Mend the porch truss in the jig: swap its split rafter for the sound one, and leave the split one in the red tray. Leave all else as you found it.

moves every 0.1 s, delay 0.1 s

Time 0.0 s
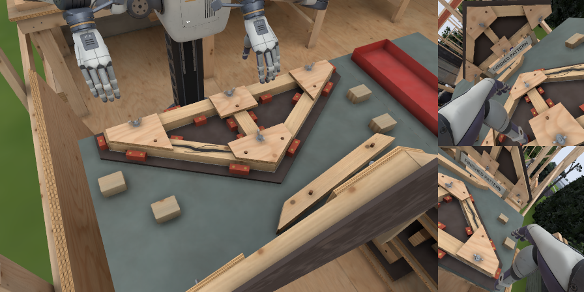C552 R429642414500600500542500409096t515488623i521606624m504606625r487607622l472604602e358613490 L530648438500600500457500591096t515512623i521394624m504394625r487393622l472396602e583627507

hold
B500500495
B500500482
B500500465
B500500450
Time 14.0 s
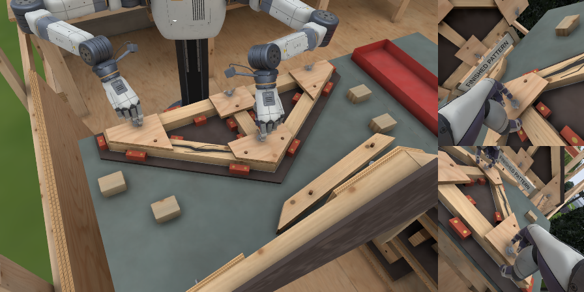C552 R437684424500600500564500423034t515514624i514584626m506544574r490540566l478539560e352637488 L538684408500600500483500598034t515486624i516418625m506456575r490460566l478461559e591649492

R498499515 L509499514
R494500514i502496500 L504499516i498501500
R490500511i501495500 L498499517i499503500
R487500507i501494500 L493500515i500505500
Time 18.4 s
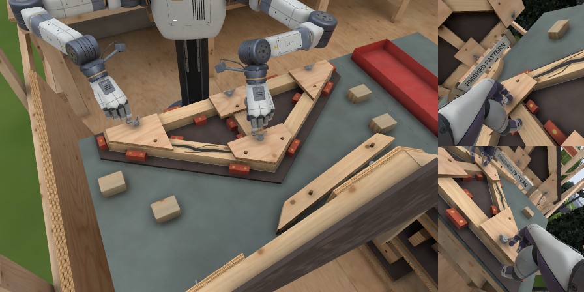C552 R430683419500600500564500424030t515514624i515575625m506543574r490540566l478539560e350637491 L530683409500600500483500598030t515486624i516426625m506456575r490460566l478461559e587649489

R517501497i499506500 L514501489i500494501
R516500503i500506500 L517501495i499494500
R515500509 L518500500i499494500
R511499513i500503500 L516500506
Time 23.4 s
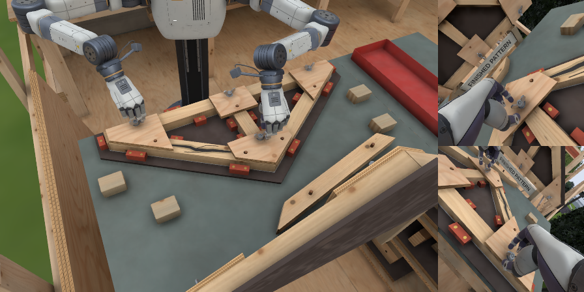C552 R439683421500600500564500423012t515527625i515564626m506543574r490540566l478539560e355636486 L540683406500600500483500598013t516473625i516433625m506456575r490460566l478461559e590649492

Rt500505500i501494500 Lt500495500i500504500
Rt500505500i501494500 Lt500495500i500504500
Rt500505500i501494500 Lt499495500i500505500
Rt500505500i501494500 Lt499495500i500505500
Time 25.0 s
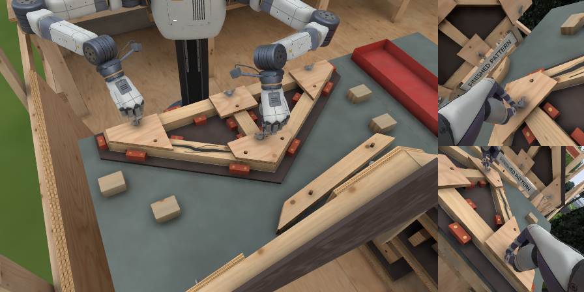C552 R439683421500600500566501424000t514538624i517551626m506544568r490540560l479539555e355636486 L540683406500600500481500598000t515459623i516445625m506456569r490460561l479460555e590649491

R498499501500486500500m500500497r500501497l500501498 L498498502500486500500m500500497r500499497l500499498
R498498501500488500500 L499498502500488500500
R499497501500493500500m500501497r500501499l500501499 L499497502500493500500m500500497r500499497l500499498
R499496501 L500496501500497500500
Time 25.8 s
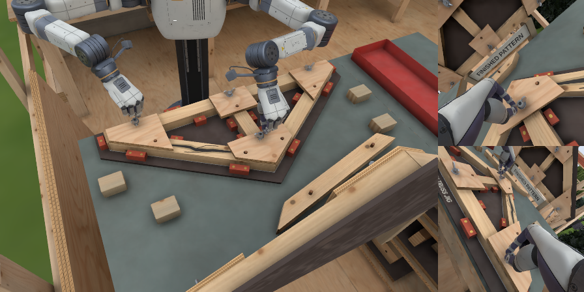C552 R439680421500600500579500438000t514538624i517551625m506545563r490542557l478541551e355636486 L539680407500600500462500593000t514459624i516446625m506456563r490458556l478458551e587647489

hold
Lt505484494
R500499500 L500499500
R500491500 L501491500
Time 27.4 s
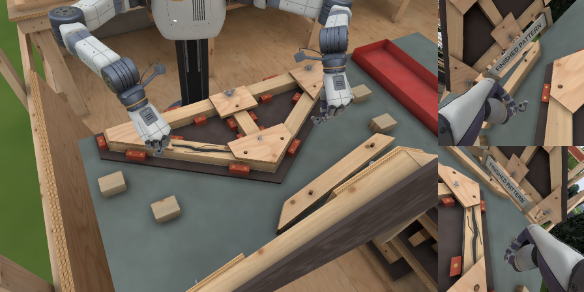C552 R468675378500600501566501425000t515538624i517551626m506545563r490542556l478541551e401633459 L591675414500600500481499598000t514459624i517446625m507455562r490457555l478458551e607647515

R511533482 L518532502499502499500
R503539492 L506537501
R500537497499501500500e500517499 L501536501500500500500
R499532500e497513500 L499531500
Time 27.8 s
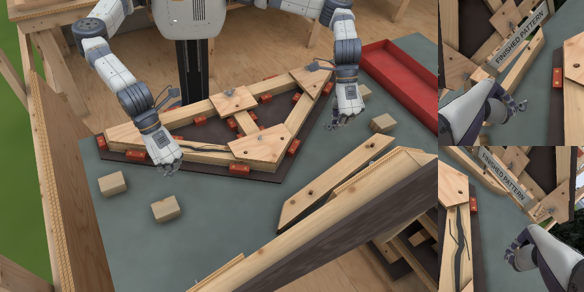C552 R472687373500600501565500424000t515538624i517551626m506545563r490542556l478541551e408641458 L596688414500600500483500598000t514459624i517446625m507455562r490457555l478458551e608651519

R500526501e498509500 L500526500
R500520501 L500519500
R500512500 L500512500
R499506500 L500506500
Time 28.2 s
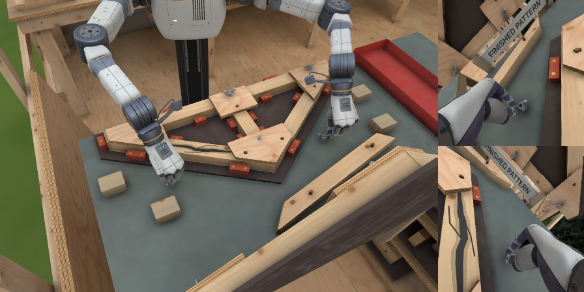C552 R472698374500600500564500423000t515538624i517551626m506545563r490542556l478541551e407644458 L596697414500600500482500598000t514459624i517446625m507455562r490457555l478458551e608653520

R499502500
hold
hold
Rt503514495i502487495r500501500 L500500500t505488495i502513495
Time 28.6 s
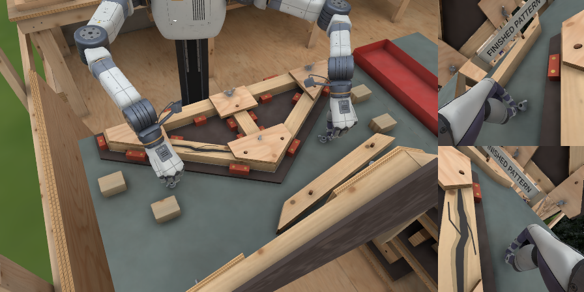C552 R471699374500600500564500423000t515538624i517551626m506545563r490542556l478541551e407645458 L596698414500600500482500598000t514459624i517446625m507455562r490457555l478458551e608653519

R500501500t501505499i501495499 Lt502496499i501504499
R500500500t500499500i500501500r500499500 Lt500501500i500499500
R500498500t500497500i500503500r500499500 L500498500t500503500i500497500
R500488500t500495500i500504500 L500491500t500505500i499495500
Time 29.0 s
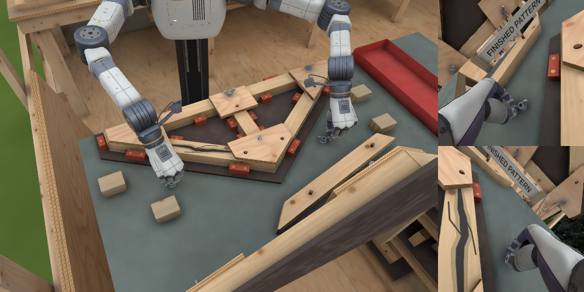C552 R471698374500600500564500423000t515535624i517554626m506545563r490542556l478541551e407645458 L596698414500600500482500598000t514461624i517443625m507455562r490457555l478458551e608653519

R501477500t500483499i498520499m500499505r500500503l500500503 L500481500t501519500i499482500m500501505r500502504l500502504
R503464501501501499500t500473500i498529499m500499504r500499504l500499503 L499470501t501529500i499473500m500501504l500501503
R509459504501503498500t500469500i499529500m500499508r500499507l501498506 L495464500499498501500t500531500i499471500m500501508r500502507l501502506e500487497
R523467510502508495500t500481500i500521500m500500506 L484466499498494504500t500521500m500500506r500500504l501500503
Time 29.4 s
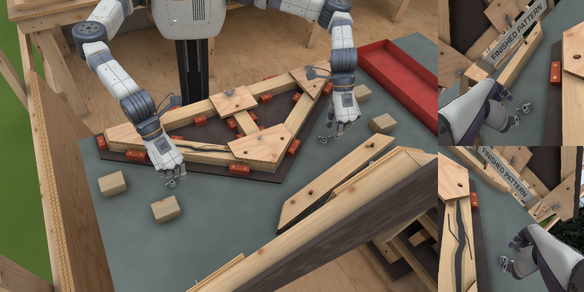C552 R473686374501600501563500422036t515511625i515581625m506543568r490541561l478540555e408639458 L595687414499600499481500598036t515488624i515417626m507456568r490459560l478460555e608650519

R537480516504512492500i500511500m500500506r500500504l500500503e508483501 L472474498497489507500m500500506r500500502l500500503
R546492520505515490500r500500502l500500502 L461486497496485510500r500500502l500500502
R550497521505517489500r500500502 L455494496495483512500i500499500m500500502
R551499522505517488500 L453498496494482512500r500500502
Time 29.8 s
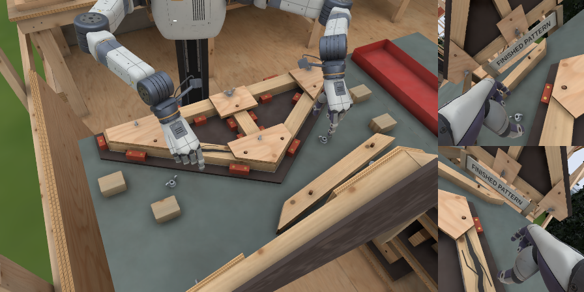C552 R494680383517598506543498410050t515502624i515591625m506543574r490540565l478539559e412633458 L578680413485598491460503591051t515498624i515409626m507456574r490459564l478460558e607649516

R550499522505517488500l501500501 L452499496494482512500r500500502l501500501
R549499522505517488500e523492500 L453499497494482512500
R547499520505516489500 L456499497495483512500r500501501
R539499517504513491500 L465499498496487510500l500501501e491502485
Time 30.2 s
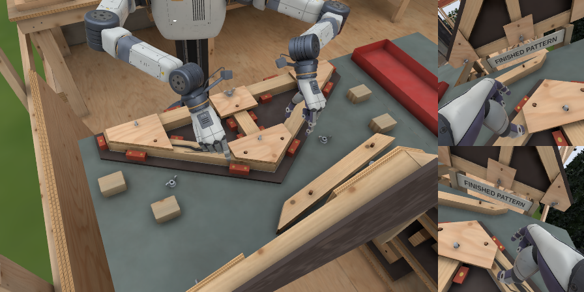C552 R512680391533594506523499403050t515502624i515591625m506543574r490540566l479539559e421631458 L560679411475594479440502580051t515498624i515408626m507456574r490459566l479460559e603652509

R527500512503510494500 L477500499497491507500
R514500506 L488500499498495503500
hold
R500499500500500499500
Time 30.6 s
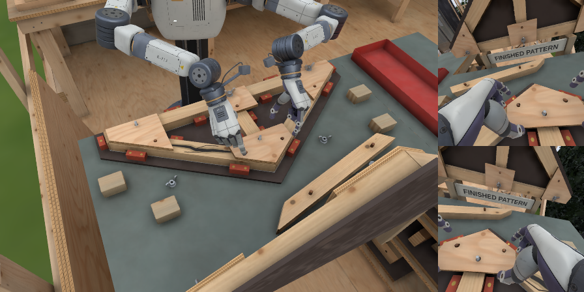C552 R520679394538592506514500401050t515502624i515591625m506543574r490540566l479539559e426630458 L553679410471592474433500574051t515498624i515408626m507456574r490460566l478461560e602652506

hold
hold
hold
hold
R499507499t500494500i500506500 L500507500t500505500i500494500
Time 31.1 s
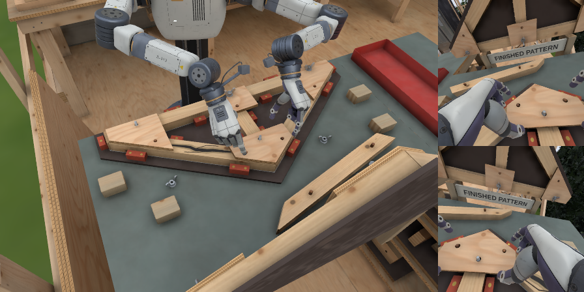C552 R520679395539592506514500401050t515502624i515591625m506543574r490540566l479539559e425630458 L554679410471592474433500575051t515498624i515408626m507456574r490460566l478461560e602652506

R499514499 L500514500
R499519499 L500518500i500496500
R500519499t500499500 L500518500
R500517500 L500517500
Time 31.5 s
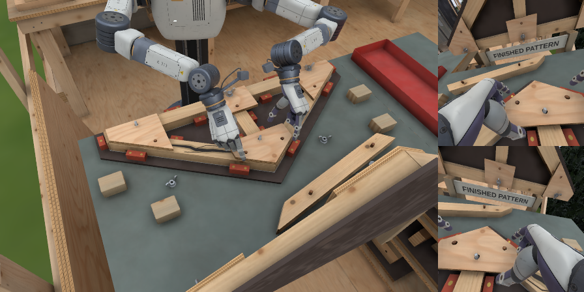C552 R519686394539592506514500401059t515496624i515597625m506543574r490540566l479539559e425634458 L554685410471592474433500575059t515503624i515402626m507456574r490460566l478461560e602655507

R500513500e501502500 L500514501
R500508501e501500500 L500508501
hold
hold
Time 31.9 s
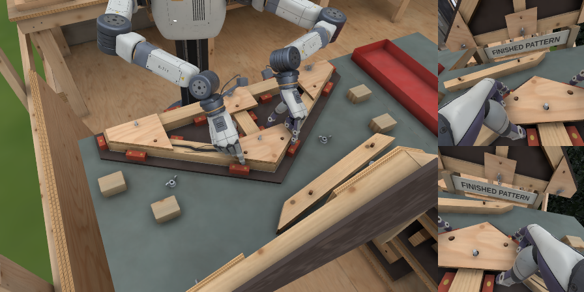C552 R519690394539592506514500401059t515496624i515597625m506543574r490540566l479539559e425635458 L554689410471592474433500575059t515503624i515402626m507456574r490460566l478461560e602656507

hold
Rt500506500i500494500 Lt500495500i500505500
Ri500490500 Li500510500
Rt500505500i500496500 Lt500495500
Rt500505500i500496500 Lt500496500i500503500
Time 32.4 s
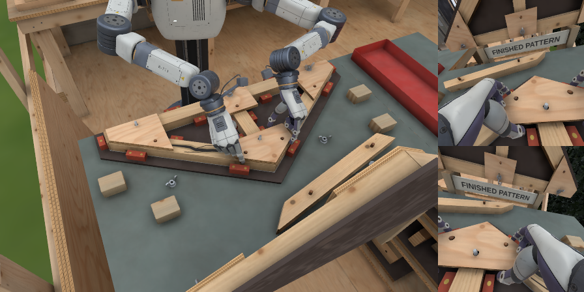C552 R519689394539592506514500401050t515502624i515590625m506543574r490540566l479539559e425635458 L554689410471592474433500575050t515498624i515411626m507456574r490460566l478461560e602656507

Ri500497500 Lt500495500i500499500
Rt500507500i500492500m500500498r500500498l500500498 L500500500t500497500i500503500l501500499
Rt500510500i500490500m500500497r500500497 Lt501493500i501508500m500500497r500500497l501500497
Rm500500497l500500497 Lt501492500i501511500
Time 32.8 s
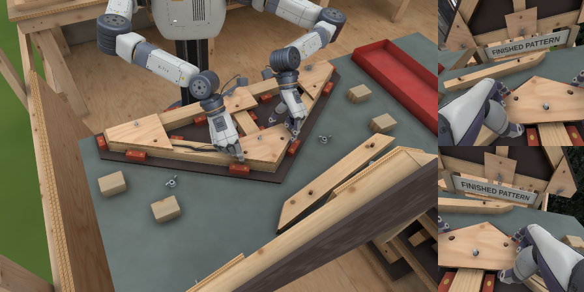C552 R519690394539592506514500401046t515504624i515588625m506543572r490540564l479539558e425635458 L554689410471592474433500575047t515496624i515412626m507456573r490460565l479461559e602656507

R500499500t501512500i501489500m500500497r500500497 L500499500t501489500i501511500m500500497r500500497l501500497
R500493500t501511500m500500497r500500497l501501498 L500492500t500489500m500500497r500500497l501499497
R500485499t501510500i501490500m500500497l501501498 L500485500i500511500m500500497
R500480500t500509500m500500497r500500497l500501498 L500481500m500500497r500500497l500500498
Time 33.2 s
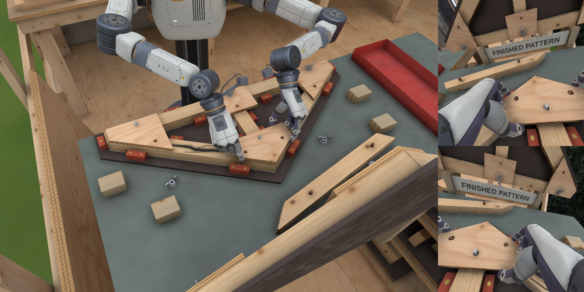C552 R519686394539592506514500401046t515505624i515588625m506544568r490540561l479540555e425634458 L554686410471592474433500575046t515495624i515412625m507456568r490460561l479460555e602655507

R501479502i501491500m500500497l500500498 L500480502m500500497r500499497l500500498
R504484511t500508500i500492500m500500497r500501497l500500498 L504483511
R507489522m500501498l500501498 L508489522t501491500i502510500m500500497r500499498l500499498
R511493532t501507500e497485502 L511494532m500500497r500499498e516492527
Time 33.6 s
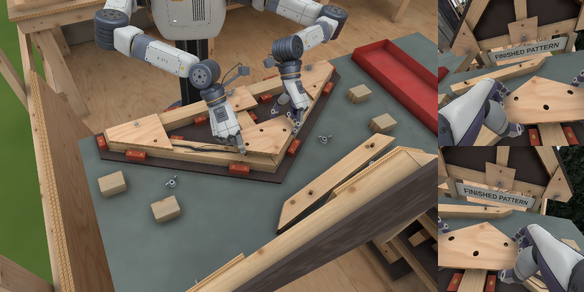C552 R521680398539592506514500401046t515505624i515588625m506544565r490541558l479541552e424630458 L555680414471592474433500575046t515495624i515413625m507456566r490459558l479460553e604653510

R512496537i501493500r500501500e498483503 L512497537i501509500
R513500539m500500501l500500501 L513499539t500491500m500499498r500499499l500499499
R512502537 L512502537m500499499r499499499
R510507529t500506500i500494500 L510508529t500492500l500499499
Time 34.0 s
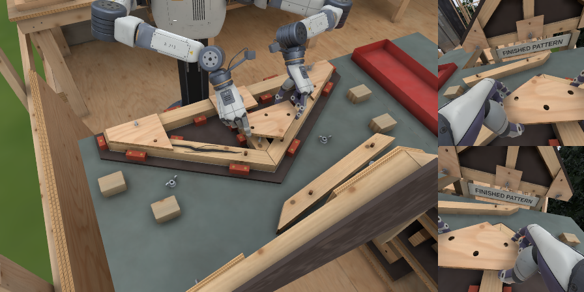C552 R526680414539592505514500401047t515504624i515588625m506544565r490542558l478541553e424624460 L560679430471592473433501574046t515495624i515413625m507455563r490458557l478459551e611650525

R507513520m500500501r500500501l501499501 L506514520i500508500r500499500
R504518510i500495500 L503517510m500500501r500499500
R501517503t501505500m500500502r500500502 L501517503
R500516500l500500501 L500515500
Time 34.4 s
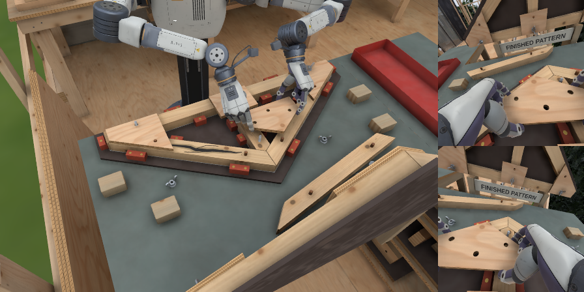C552 R528686419539592506514500401047t514504624i515588625m506544566r490542559l479540554e425627459 L562686436471592474433500575047t515495624i514413625m507455563r490457556l478458551e613651531

R500514500i501496501m500500502r500499502e503505499 L500513500
R500508501t501504501l500499502 L500508501
Ri500497500m500499502r500499502
Rt500507501i500492500r499500501 Lm500500501r500500501l501500501
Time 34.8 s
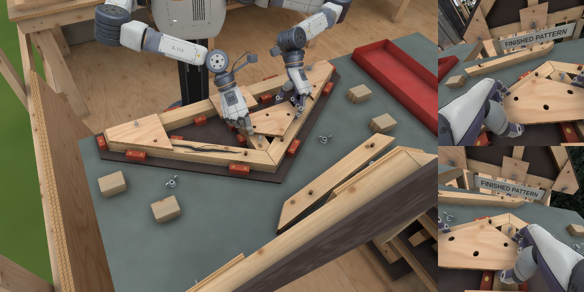C552 R528689420539592506514500401047t515504624i515588625m506544569r490541562l479540556e425628459 L562689436471592474433500575047t515495624i514412625m507455564r490457556l478458551e613652532

Rt501511500i501489500m500500498r499501498l500501498
Rt500509500i501492500r500500498l500500498 L500500499t500494500i501506500l500500501
Rt500503500i500498500m500500499r501500500l501500500 Lt500498500i500502500m500500499r500500499l500500499
Rt500498500i500502500m500500502l500500501 Lt500501500i500499500m500500499
Rt500496500i500504500l500500501 Lt500503500i500497500l500500499
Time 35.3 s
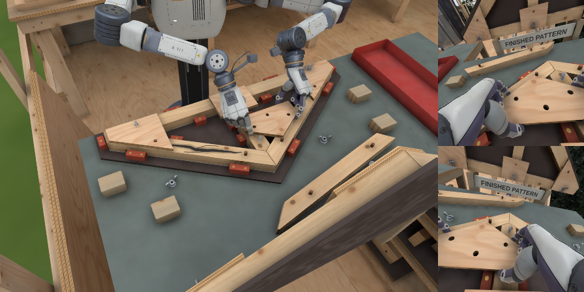C552 R528689420539592506514500401049t515503624i515590625m506544569r491541561l478540555e425628459 L562689436471592474433500575049t515497624i514411625m507455563r490457556l478458551e613652532

Rt500494500i500505500r500500501 Lt500505500i500495500
Rt500492500i500508500m500500503r499500502l500500502 Lt500508500i500491500m500501505r500500503l500500503
Rt500495500i500505500m500500504r499499503l501499503 Lt500506500i500493500m500502507r500501504l500501503
Rt500498500 Lt500503500m500501507r500503505l501502506
Rm500500502r500500502l500500502 L500499500i501500500m500500506r500502505l501501503
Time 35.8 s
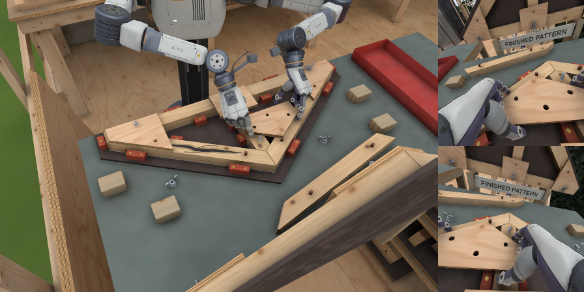C552 R528689420539592506514500401060t515496624i515597625m506544572r490540564l479539557e425628459 L562689436471592474433500575060t515504624i514402625m507457569r490458559l478459554e613652532

R500495500r500500502 L500494500r500501505
R500490499m500500501l500500501 L500487500r500499503l500500502
R500483499 L500479500r500500502
R500480500 L500475501
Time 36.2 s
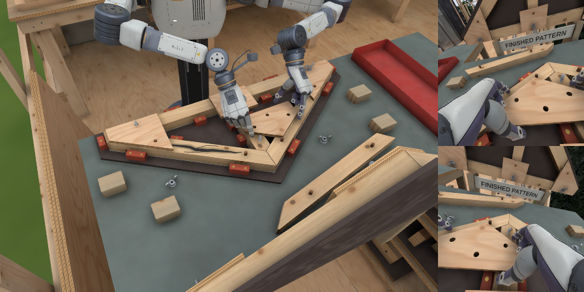C552 R528686419539592506514500401059t515496625i515597625m506544574r490540566l478539559e425626459 L562685436471592474433500575060t515504624i515402625m507456574r490460565l478460558e613651531

R500481500 L500477500r500500501l500500501
R500487500 L500484500
R500493500 L500491500m500500501l501500501
R500498500
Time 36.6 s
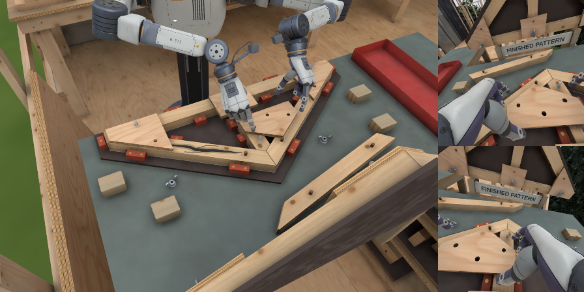C552 R528680419539592506514500401059t515496625i515597625m506544574r490540566l478539559e425624460 L562677436471592474433500575060t515504624i515402625m507456574r490460566l478460559e612649530

hold
Ll500501501
R498500500 L498500499t501493500i500507500
R489500499500500501500e492495501 L489500497498503499500t501487500i500513500
R478500497500500502500e482493501 L477500495496508497500t500488500i500512500e497500489
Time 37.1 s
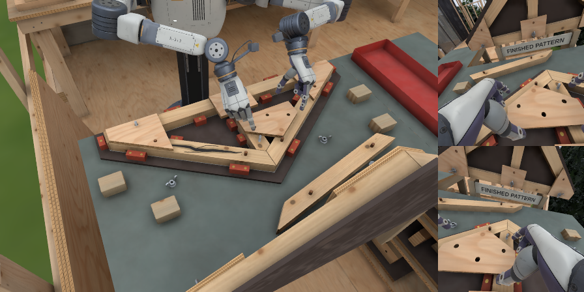C552 R526680419538592506514500401059t515496625i515597625m506544574r490540566l478539559e423623460 L560677435471592473434501575050t515498624i515410625m507456575r490460566l479461560e612650529

R463499496500500502500e469492502 L461500492494513495500t500488500i500511500
R451499495500500503500 L449498489491517494500t500492500i500508500m500500499r500500499l500500499
R446499494500500503500 L444499488490519494500t500497500i500504500m499500500r500501500l500499500
R446499494499500504500 L444499487490519494500t500494500i500507500m500500499r500500499
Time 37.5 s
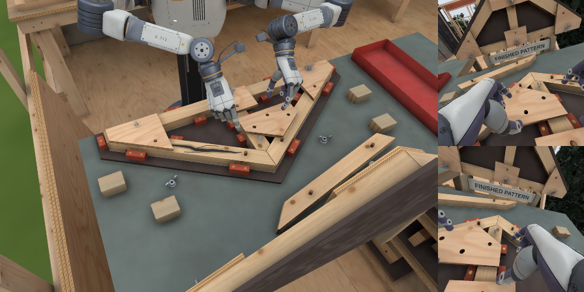C552 R508679417535594505514500401059t515496625i515597625m506544574r490540566l478539559e408621461 L541677431472591469454515587033t515487624i515421625m506456574r490460566l478461559e608652519

R446499495499500504500e456495510 L445499488490519494500t501482498i502518497m500500497r500500498l501499498e483507467
R446499495500500504500e457495513 L444499488490519494500t500497500i500503500m501500500r500499500l501500500e481505468
R445499494500500503500e457498515 L444499488490519494500t499505500i499493500m500500501r500500501
R445499494500500504500e458500517 L444499488490520494500t499510501l500501501
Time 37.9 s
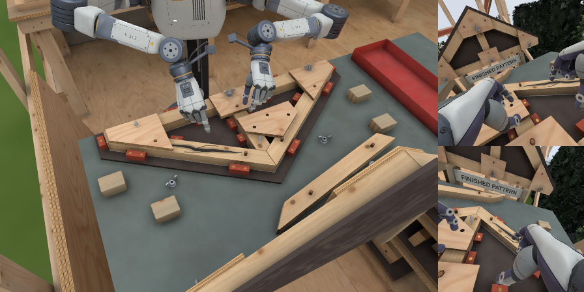C552 R488679415530595504514500401059t515496625i515597625m506544574r490540566l478539559e389620466 L521676426471589465477529593020t516478624i516430625m507457573r490460565l479460559e600655505

R445499494500500504500e461501518 L445499488490520494500
R446499495500500504500e461502520 L445499488490519494500
R446499495500500503500e463503521 L445499488490519494500
R447499495500500504500e466504522 L445499488490519494500
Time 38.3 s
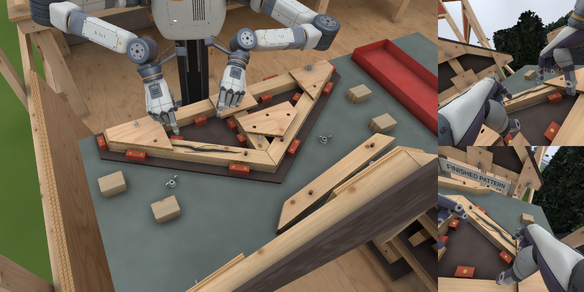C552 R462679412525597504514500401059t515496625i515597625m506544574r490540566l478539559e373620474 L495676420469587461511544589032t515486625i515421625m506456574r490460566l479461560e590657492

R446499494500500504500e468505523 L445499488490519494500
R446499494500500504500e469506524 L445499488490519494500
R447499495499500503500e472506524 L447498488490519494500
R449499495499500503500e476507522 L449499488490518494500
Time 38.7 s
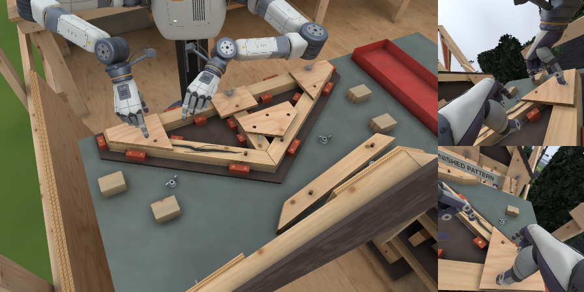C552 R442678410521598503514500401059t515496625i515597625m506544574r490540566l478539559e360623484 L474675415466584458535553577032t515486625i515421625m506456574r490460566l479461560e576657481

R459499496500500503500e482507517 L458500490492514495500
R471499497e488504512 L471499493494510497500
R486500499500500502500 L486500497497505499500
L496499499499502500500
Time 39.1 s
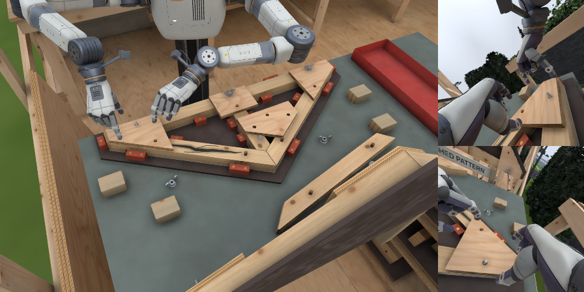C552 R426678409518598503514501401059t515496625i515597625m506544574r490540566l478539559e354625489 L459675411464582456552557563032t515486625i515421625m506456574r490460566l479461560e567655476

R501500500
hold
hold
hold
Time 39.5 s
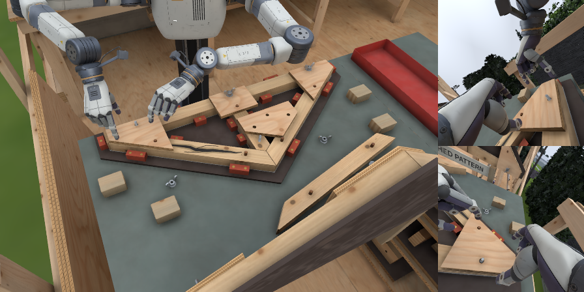C552 R426678409517599503514500401059t515496625i515597625m506544574r490540566l478539559e354625489 L458675411463582456553557563032t515486625i515421625m506456574r490460566l479461560e567654476

R501508500 L501511500
R501515500 L501522500
R500520500 L501528499
R500520499 L500526499
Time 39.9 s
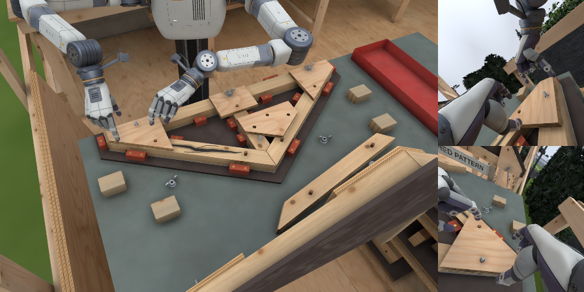C552 R426682409517599503514500401059t515496625i515597625m506544574r490540566l478539559e354626489 L459681411463582456553557563032t515486625i515421625m506456574r490460566l479461560e567660477

R500519500 L500523500
R500515500 L500519501
R500509500 L500511500
L500504500
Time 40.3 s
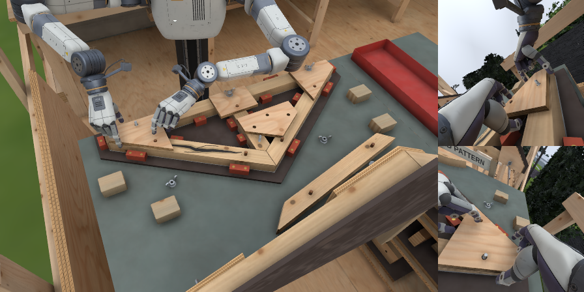C552 R426689408517599503514501401059t515496625i515597625m506544574r490540566l478539559e354629488 L459690411463582456553557563032t515486625i515421625m506456574r490460566l479461560e567666478

hold
hold
Rt500505500i500495500
Rt500510500
Ri500496500
